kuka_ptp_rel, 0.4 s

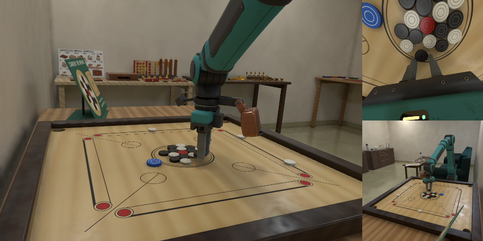R joints 8 15 103 0 61 124, 761 -96 30, 0 0 -100, 75 -66 0, 30. Base. Camera 107 215 289, 91 -34 -23, -33 -94 5

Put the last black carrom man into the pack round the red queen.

PTP_REL {A1 -0.13, A2 0.01, A3 0.06, A4 0.00, A5 -0.07, A6 0.13}
GRIP(27.2)
